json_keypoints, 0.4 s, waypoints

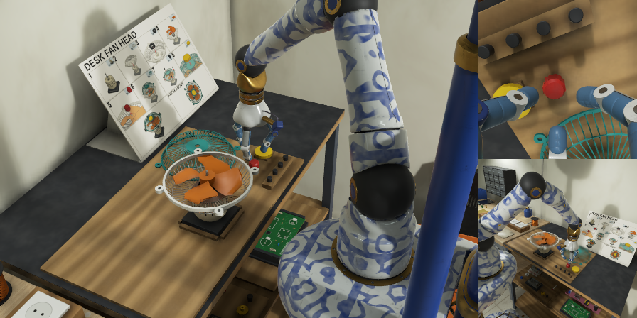R 451 -252 70, 1 1 -100, 77 64 1, 40, tips 0 -28 147, 24 14 147, -24 14 147. Base. Camera -107 801 960, 39 -69 -61, -88 -47 -4
{"arm": {"points": [449.7, -253.3, 189.5, 427.5, -271.0, 69.1, 473.9, -232.7, 70.0], "thumb": [0.0, -28.0, 146.8], "index": [24.4, 14.3, 146.5], "middle": [-24.0, 14.1, 146.5]}, "base": [0.0, 0.0, 0.000]}

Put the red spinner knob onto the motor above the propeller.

{"arm": {"points": [447.6, -255.4, 145.8, 425.4, -273.7, 25.5, 471.9, -235.3, 26.2], "thumb": [0.0, -27.5, 147.3], "index": [24.3, 14.5, 147.0], "middle": [-23.7, 13.6, 146.9]}}
